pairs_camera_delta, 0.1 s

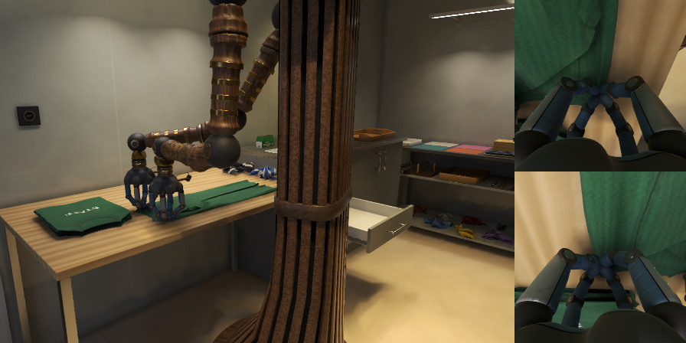R -502 153 1585, 0 97 22, 2 22 -97, 6, tips 0 -13 174, 14 0 173, 0 12 173, -9 -3 171. L -358 184 1453, 0 98 22, 100 0 1, 6, tips 0 14 174, 13 1 173, -2 -12 172, -10 -1 171. Base. Camera 1319, 0 -98 -22

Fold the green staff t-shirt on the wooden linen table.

R: position x=+0 y=+1 z=+0 grip=-6 thumb thumb_x=+0 thumb_y=+21 thumb_z=-15 index index_x=-31 index_y=+0 index_z=-24 middle middle_x=+0 middle_y=-31 middle_z=-24 ring ring_x=+27 ring_y=+3 ring_z=-22 | L: position x=+0 y=+1 z=+0 rotation rx=-0.1 ry=+0.1 rz=-0.1 grip=-6 thumb thumb_x=+0 thumb_y=-20 thumb_z=-15 index index_x=-30 index_y=-1 index_z=-24 middle middle_x=+2 middle_y=+28 middle_z=-22 ring ring_x=+27 ring_y=+0 ring_z=-21 | base forward=+0 left=+0 turn_left=+0.0
